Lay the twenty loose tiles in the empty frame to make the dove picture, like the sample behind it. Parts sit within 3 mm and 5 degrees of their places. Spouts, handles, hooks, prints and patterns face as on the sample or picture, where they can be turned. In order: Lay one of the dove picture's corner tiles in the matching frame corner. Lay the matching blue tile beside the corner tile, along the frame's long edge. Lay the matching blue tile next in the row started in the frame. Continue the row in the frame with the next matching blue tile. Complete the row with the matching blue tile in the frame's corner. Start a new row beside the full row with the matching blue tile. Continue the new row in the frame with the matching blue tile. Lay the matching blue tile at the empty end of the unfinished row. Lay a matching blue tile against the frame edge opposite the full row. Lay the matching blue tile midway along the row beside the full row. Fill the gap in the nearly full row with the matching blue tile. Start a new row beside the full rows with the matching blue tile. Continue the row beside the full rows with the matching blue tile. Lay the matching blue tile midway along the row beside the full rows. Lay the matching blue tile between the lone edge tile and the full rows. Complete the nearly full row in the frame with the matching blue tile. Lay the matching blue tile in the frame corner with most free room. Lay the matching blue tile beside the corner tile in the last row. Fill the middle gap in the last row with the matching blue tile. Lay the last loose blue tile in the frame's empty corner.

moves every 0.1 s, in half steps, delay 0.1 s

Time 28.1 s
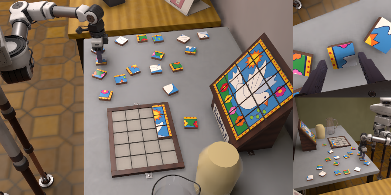C547 R446735534500600500498500600059e359688559

R500518500
hold
hold
R500500500500500500487
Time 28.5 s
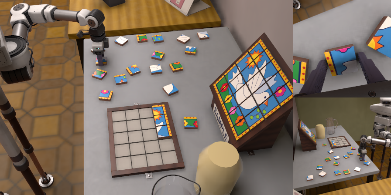C547 R446739534500600500499500600059e359690559

hold
hold
hold
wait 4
R500480500
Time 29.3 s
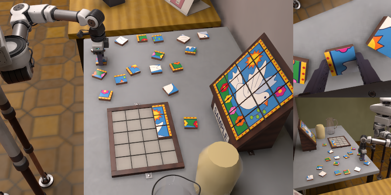C547 R446739534500600500499500600050e359690559

R502460498500498500500
R509460482500492500500
R521474462500486500500
R537482436500476500500
